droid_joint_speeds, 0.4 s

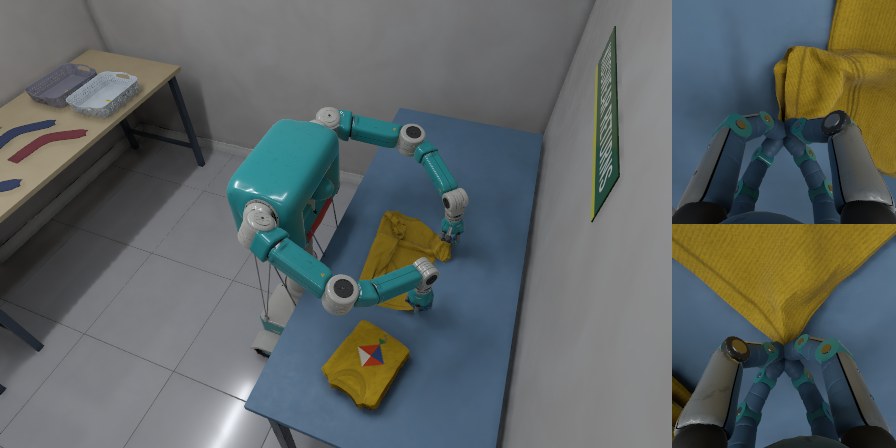R joints 70 30 -72 68 76 -80 50, 539 -151 41, 1 0 -100, 100 1 1, 0, tips 0 -7 119, 8 0 120, 0 6 118, -5 0 118. L joints 78 32 -81 63 -96 73 -89, 581 162 70, 9 0 -100, -71 -70 -6, 4, tips 0 8 118, 6 0 117, 0 -9 118, -8 0 118. Torso joints 468. Base. Camera 617 -967 1383, -27 60 -75, 93 37 -4

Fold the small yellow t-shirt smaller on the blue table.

[-0.02, 0.10, 0.02, 0.24, -0.01, -0.04, 0.14, 1.00, 0.000, 0.000, 0.000, 0.000, 0.000, 0.000, 0.000, 0.000, 0.000, 0.000, 0.000, 0.000, 0.04, 0.24, 0.01, 0.56, 0.03, 0.12, 0.32, 1.00, 0.000, 0.000, 0.000, 0.000, 0.000, 0.000, 0.000, 0.000, 0.000, 0.000, 0.000, 0.000, 0.000, 0.000, 0.000, 0.000]
